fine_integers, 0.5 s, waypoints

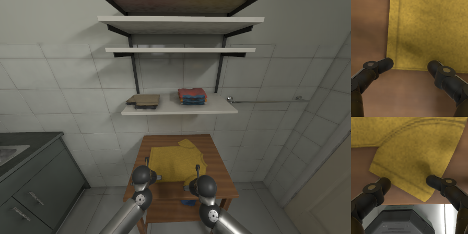R 511 -128 813, 49 2 -87, 2 -100 0, 44, tips 0 -33 145, 23 100 132, 0 29 146, -23 100 132. L 573 115 816, 51 0 -86, 0 -100 1, 42, tips 0 32 145, 23 -102 129, 0 -28 146, -23 -102 129. Base. Head -3 29. Camera 145 -5 1452, 88 -5 -48, -5 -100 0
51051,-12845,81281,-30292,-324,-7926,4362,0,-3277,14467,2303,9969,13181,0,2856,14617,-2303,9969,13181,57304,11460,81636,30235,61,8320,4235,0,3211,14482,2303,-10191,12949,0,-2794,14623,-2303,-10194,12947,0,0,0,-522,4985

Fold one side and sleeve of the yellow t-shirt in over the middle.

51475,-13070,79669,-30517,-357,-7233,4225,0,-3077,14467,2303,10242,12868,0,2955,14617,-2303,10242,12868,57484,11303,79887,30447,64,7471,4230,0,3111,14482,2303,-10292,12949,0,-2894,14623,-2303,-10294,12947,1,8,-3,-527,4986
